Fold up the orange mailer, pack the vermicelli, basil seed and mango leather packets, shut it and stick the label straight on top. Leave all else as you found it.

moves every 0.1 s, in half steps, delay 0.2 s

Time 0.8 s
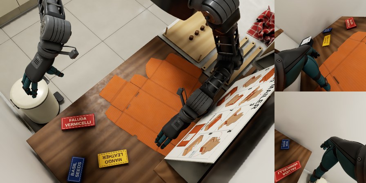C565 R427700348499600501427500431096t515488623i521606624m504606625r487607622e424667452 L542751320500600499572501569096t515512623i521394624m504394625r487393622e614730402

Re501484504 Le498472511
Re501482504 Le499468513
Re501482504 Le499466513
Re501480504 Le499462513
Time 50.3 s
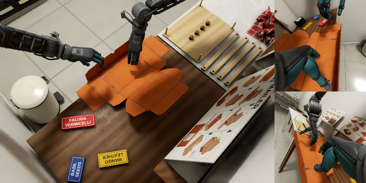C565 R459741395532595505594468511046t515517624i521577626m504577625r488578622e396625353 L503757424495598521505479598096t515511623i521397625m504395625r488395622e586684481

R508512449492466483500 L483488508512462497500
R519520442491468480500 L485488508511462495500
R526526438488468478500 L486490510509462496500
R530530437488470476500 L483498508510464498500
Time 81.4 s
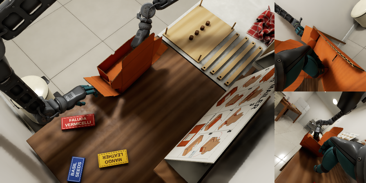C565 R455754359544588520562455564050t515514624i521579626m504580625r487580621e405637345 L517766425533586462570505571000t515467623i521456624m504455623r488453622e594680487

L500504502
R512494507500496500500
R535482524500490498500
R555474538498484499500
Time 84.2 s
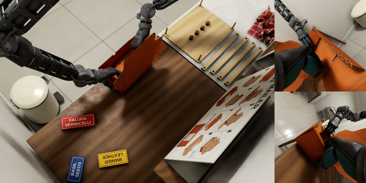C565 R485768384547585478560488579032t515528624i521577625m504572625r487567622e404653362 L517766425533586462570505571000t515467623i521456624m505455623r488455621e594680487

R497512497t506533484i500479494r501495499 Lm501511493r500501499
R500508500502500500500t507531485i500480494m501487496
R499504502504498499500t507529486r500496499
R499502502505498497500r500496499
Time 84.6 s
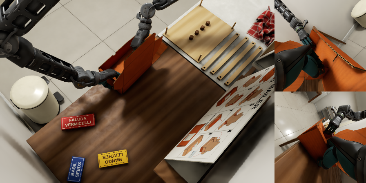C565 R484769382547585477560488579016t514537621i521569624m504568624r488566621e404653362 L517766425533586462570505571000t515467623i521455624m504456623r488455621e594680487

R498498500505496497500r500496499
R498496500505496497500
R498494499505496497500
R498492499507496494500
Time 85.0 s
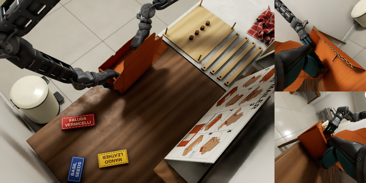C565 R484769382549585481558485580016t514537622i521569624m504567625r488566621e405653361 L517766425533586462570505571000t515467623i521456624m504456623r488455621e594680487

R500490498e504496485
R498492499505498497500t506528486r500495498e504496485
R497492497505496495500e503496489
R497492497505496495500e501498496
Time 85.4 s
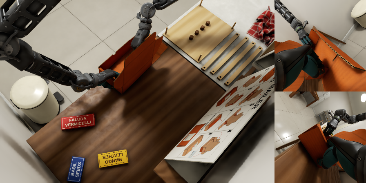C565 R484767382551584484556481581015t514538621i521569624m504568625r488566621e405652358 L517766425533586462570505571000t516467623i521455624m504456623r488455621e594680487

Rt506527487m500487494r500494498 Lm501511492r500500501
hold
hold
R504498493502500500500 L503506497500498500500m501510493r501503498
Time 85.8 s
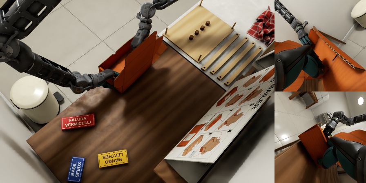C565 R484766382553584487554478582015t515538621i521569624m504568625r487566621e406652358 L517766425533586462570505571000t516468623i521456624m505456623r488455622e594680487

R510498489502498500500 L507506494500496500500
R513498486502496500500 L510506491500496500500
R513498486 L512506491500496500500r500501499
R515498486501498498500 L514506490500494500500
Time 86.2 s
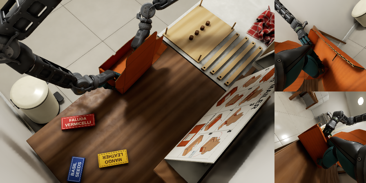C565 R486766380553584488552479583015t515538621i521569624m504567625r487566621e407652356 L518766424533586462569505572000t516468623i521456624m504456623r488455621e593680487

R514498488501496498500t507526487r501493498 L512506491
L509506494
R503498497
hold
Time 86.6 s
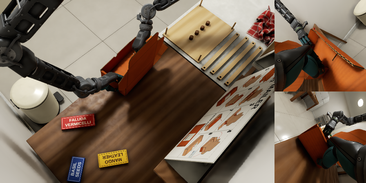C565 R488766378554584490550478584015t515538621i521568624m504567625r488566621e408653354 L519766423534586463567505574000t516468623i521456624m504456623r488455621e594680487

hold
R500504502498504499500t505520492i499486496m500492497r500494498
R500514502489506497500t504512497i499491498m500494498r500495498
R499522504485508496500t504507498i499494498m500496498r500496499
R499524506483510496500t503506499i499496499m500495498r500498499
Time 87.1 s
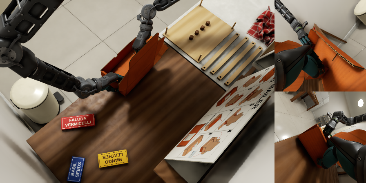C565 R488767378554583487551480584016t516537622i521568624m504567625r488566621e408654356 L519766423534586463567505574000t516467623i521456624m504456623r488455621e594680487

R499524504481512498500t502505499i500498500m500496499
R499528506479512499500t502504499i500499500m500497499
R499522502483508498500t502504499i500499500m500498500r501500500
R496518501t500506498i501499500m501500500r500501501
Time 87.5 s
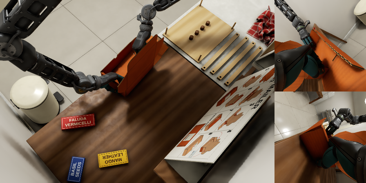C565 R488771379555579471557490582020t516533624i520569625m504566624r488564620e406657366 L519766423534586463567505574000t516467623i521456624m504455623r488455621e594680487

R498522499i501500500
R497522497t500506498
R497524497m500499500
Rt502505499
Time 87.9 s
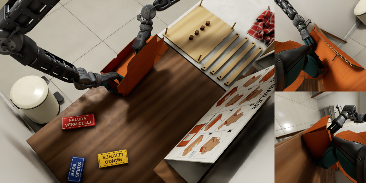C565 R488771379553579469559492581022t514532623i521570625m505568624r488566621e405657367 L519766423534586463567505574000t516467623i521456624m504455623r488455621e594680487

R497524497i500499500 Lt508471487m501511492r500501500
hold
Rt502506499i500498500m500498500
R497524495
hold
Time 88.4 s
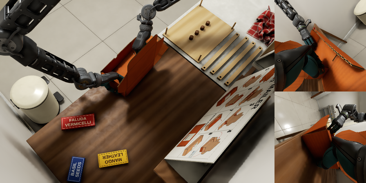C565 R488772379552580470559492580022t514532624i520570625m504568625r488566621e405657367 L519766423534586463567505574000t516467623i521456624m505455623r487454621e594680487

Ri501499500
hold
Rt503516495i501493499m500495499r500498500
Rt505530487i500485496m500491497r500496499
Rt506538481i500479494m500488496r500495499
Rt506537481r500497499
R500518498t507538480i500483494m500490496r500496499
R502508501r501496499
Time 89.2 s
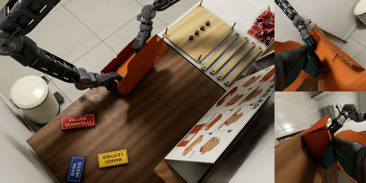C565 R488772379552580469559493580014t514534623i520564624m504563624r487562621e405657367 L519766423534586463567505574000t516467623i521456624m505455623r487455621e594680487

R505502503
R505502505496496491500
Rm501493497r500499500
hold
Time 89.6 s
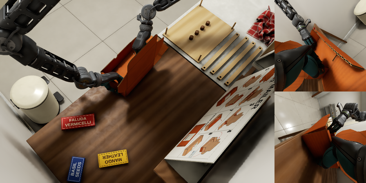C565 R488771379551580467560495580011t515535623i520562623m504561623r488561621e405657368 L519766423534586463567505574000t516467623i521456624m505455623r487455621e594680487

hold
Rt505536480
hold
Rr500499500
hold
R503502503t503530486i500490497m500495498r499500500
R500500500t502523490i501495498m500498499r500501500
R498502499t501518493i501498499m500499499
R498508499t500514495i500499500m500499500
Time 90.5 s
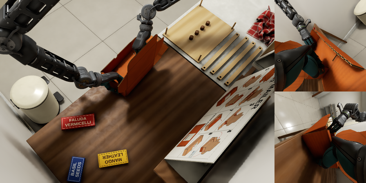C565 R488771379552579467559494580012t515535623i520562624m504562624r487562621e405657368 L519766423534586463567505574000t516467623i521456624m505455623r487454621e594680487

R498514499t500511496i500499500m500499500
R498520499t500510497i500499500
R498522499t501509497i500501500m499500500 Lt507471488m501512492
R497524497t501509498
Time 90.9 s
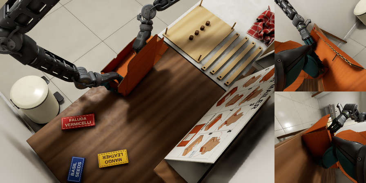C565 R488771379552579468560493580015t515534623i521564624m504563624r488562621e405657368 L519766423534586463567505574000t516467623i521456624m505455623r487454621e594680487

R497524497t502508498
R497526497t502508498i501502501
Rm501500500
Rt502508498
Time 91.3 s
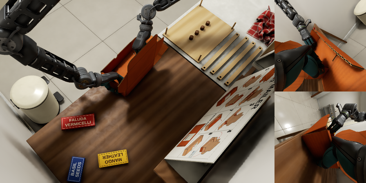C565 R488772379552580469560493580016t514533624i520564623m503564624r488562621e405657368 L519766423534586463567505574000t515467623i521456624m504456623r487455621e594680487

hold
Rt502507498
Ri501503501
Rt503517494i501497500m500497499r500499500
Rt505531487i500490497m500493497r500498499
Rt506539480i500484494m500490496r500497499
hold
R500518498t507539479i500485495m500492497r500496499
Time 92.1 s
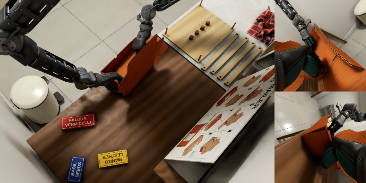C565 R488772379551580468560493580009t513535623i520559622m504560623r488560620e405657367 L519766423534586463567505574000t515468623i521456624m504456623r488455621e594680487

R502506501
R505502503
R505502503r500497499
R505502503
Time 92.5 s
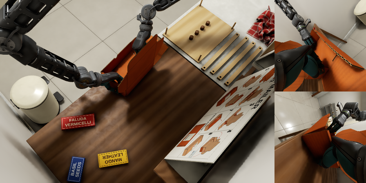C565 R488771379550580467560495580008t514536623i520558623m504559623r488559620e405657368 L519766423534586463567505574000t515468623i521456624m504456623r487455621e594680487

hold
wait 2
R507496502511494502500t504532484i500491496m500496498r500499500
R508490500521492511500t503524489i500496498m500498499
R509484494527492516500t502519492i501498499m500499499r500500501 Lm501510494r501502498
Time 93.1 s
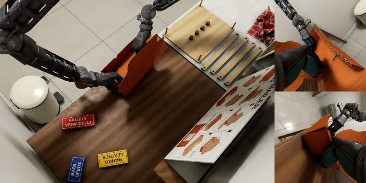C565 R488771379550581469560494580007t514536623i520559623m504559623r488559620e405656366 L519766423534586463567505574000t515468623i521455624m504456622r488455621e594680487

R502486493527494518500t502513496i501499500m501499500r500499500
R501498496523496517500t501510497i500499500
R501508498516498515500t501509497 Lm501510493r500499501
R500510498511500510500t501508497m500498499
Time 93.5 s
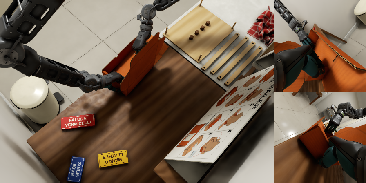C565 R489769379541590484558488581009t514538623i521562624m504562624r487562622e412653349 L520766423534586463567505574000t516468623i521455624m505456623r488456620e594680487

Ri500497499m500496499r501497499
Rt501508498 Lr500502499
R500500500
Rt501511497i500496499
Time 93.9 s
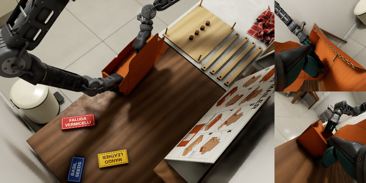C565 R489771379535593490558487580010t514537623i521562624m505561624r488562621e415653346 L520766423534586463567505574000t516467623i521455624m504456623r488456620e594680487

Rt503524490i500489496m500492497r500495498 Lr500501500
Rt505536481i499482492m500489495r500493498
Rm500488495
Ri499483493r501493498
R500496500501500498500r501493497
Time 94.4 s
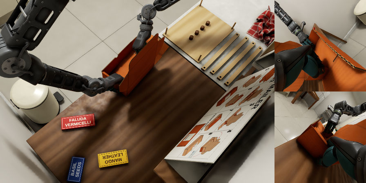C565 R488771379535593490558487580006t514539623i520560623m504560624r487561621e415653346 L519766423534586463567505574000t516468623i521455624m504456623r488456621e594680487

R500492498503498495500
R498490499502498493500
R497490497502498491500
R495490497504498491500
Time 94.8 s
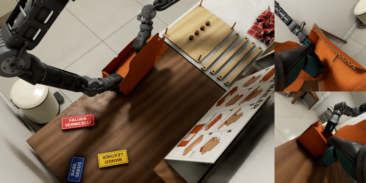C565 R488770379537592491557485581005t514540623i519559623m504560624r488561621e414653346 L520766423534586463567505574000t516468623i521455624m504456623r488456621e594680487

R497490495504498493500
R497490495504498493500
R495490497504498491500
R496490499504498491500
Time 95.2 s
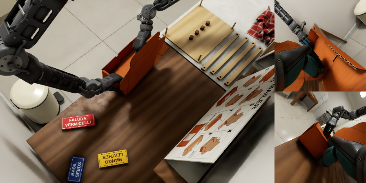C565 R488768378542591493555481582005t514540623i519560623m504560624r488561622e413652347 L520766423534586463567505574000t516468623i521455624m504456623r488456621e594680487

R496488499506496490500
R498488499
hold
hold
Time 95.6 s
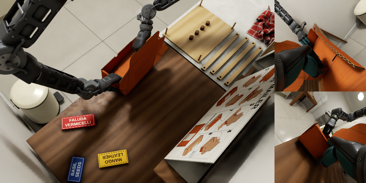C565 R487767378545589495553478582005t513539623i519559623m504560624r488561621e412651347 L519766423534586463567505574000t515468623i521456624m504456623r488456621e594680487

hold
R499502504500498492500t504528487i501489496m501492496
R499510506489502488500t503520492i501493498m500494497r501494498
R498518509480506484500t502515495i501496499m500495498r501495498
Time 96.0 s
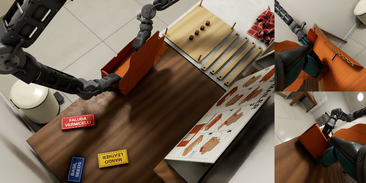C565 R487766378545589494554478582005t513539623i519559623m504559624r488561621e411651348 L519766423534586463567505574000t515468623i521456624m504456623r488456621e594680487

R500524508476508485500t501512496i500497499
R499526506474508488500t500510497m500496498r500496498
R499526504472508488500t500508497i500498499r500497499
R497522505477508491500t499507498i500499500m500497498r500498499
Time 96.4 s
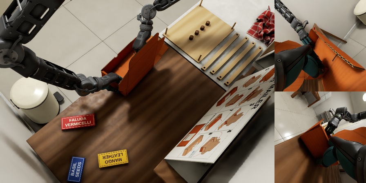C565 R488771378552583477556487582007t515538624i521560624m504560625r488560621e408655358 L519766423534586463567505574000t515468623i521456624m504456623r488455621e594680487

R496524501i500501500
R496524499t502510497i500502501m500501500r499501501
R495526497493498496500 Lt506471488r501502498
Rt503509497i500502500
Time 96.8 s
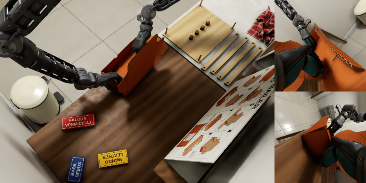C565 R488771379552580470559492580008t513536624i521559624m504559624r488559620e406656365 L519766422534586463567505574000t515468623i521456624m504456623r488455621e594680487

Ri500501500r500499500
R497526497
hold
hold
R497526497t503508498
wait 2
Rt504518494i500496499m500497500r500498499
Rt506531485i500488495m501493497r501496499
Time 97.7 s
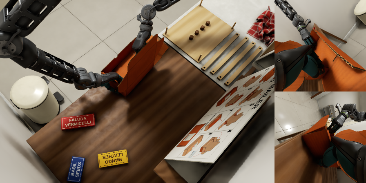C565 R488771379551581470559492580009t513536624i520561624m504560624r487560622e406656364 L519766422534586463567505574000t515468623i521456624m504456623r488455620e594680487

Rt507539478i500483493m501490496r501495498
R498524499r501495498
R498516500t507539478i499485494
R498506500
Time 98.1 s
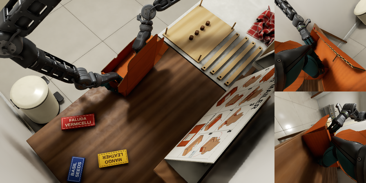C565 R488771379551581469560493580005t513538623i521558623m504558624r488559621e406656364 L519766422534586463567505574000t515468623i521456624m504456623r488455620e594680487

R499504502
Rm500490495
hold
hold
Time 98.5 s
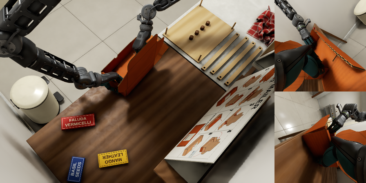C565 R488771379551580468559494580005t514539624i521558623m504559624r488559621e405656365 L519766423534586463567505574000t515468623i521456624m504456623r488455620e594680487

hold
R500506500t505532483i500488495m501492496r500496499
R498504499t504525489i500493498m500495498r500497499
R498506499t503520492i500496498m500496498r500498499
R498512499t502516494i499498499m500497499
R498518499t501514495i499499499m500498499
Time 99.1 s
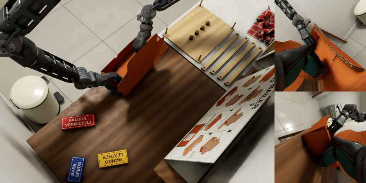C565 R488771379552579468559494580006t515538624i521559624m504559625r488559621e405656365 L519766423534586463567505574000t515468623i521456624m504456623r488455620e594680487

R498522499t500513496r500499500
R498526499t502512496i500501500m500499499
Rt502511497 Lt507471487r500501500
R497526497t502511497i500501501
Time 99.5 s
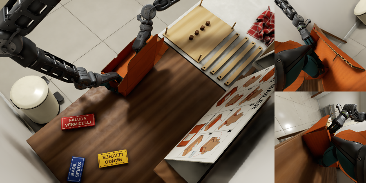C565 R488771379551580469559493580007t514537624i520559623m504559624r488559621e406656365 L519766423534586463567505574000t515468623i521456624m504456623r488455620e594680487

R497528497t502510497i500501501m500499500
hold
Rt503510497
Rt503509497
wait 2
R497520497t501505499m500499500
R498514499t500501500i500501500m500501500r500501500
R500508500t500498500i500502500m500502500r500502500 Lt507471488r501502499
